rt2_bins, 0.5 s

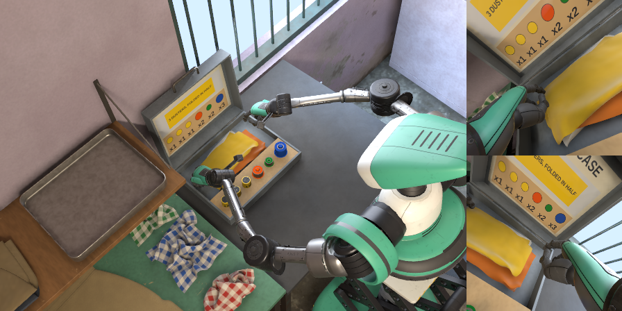R 692 -59 96, 1 1 -100, 100 6 1, 0, tips 32 78 95, 29 109 121, 6 40 64, -10 37 59, -22 37 54. L 701 223 11, 7 3 -100, -99 -8 -8, 0, tips 33 -78 95, 30 -110 121, 6 -40 64, -10 -38 59, -22 -37 55. Base. Camera -222 751 1751, 45 -33 -83, -70 -71 -10

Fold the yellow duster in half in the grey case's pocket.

0 128 128 128 128 128 128 255 128 128 128 128 128 128 128 128 128 128 128 128 128 128 128 127 134 128 128 128 128 255 128 128 128 127 128 128 128 128 128 128 128 128 128 128 128 128 128 128
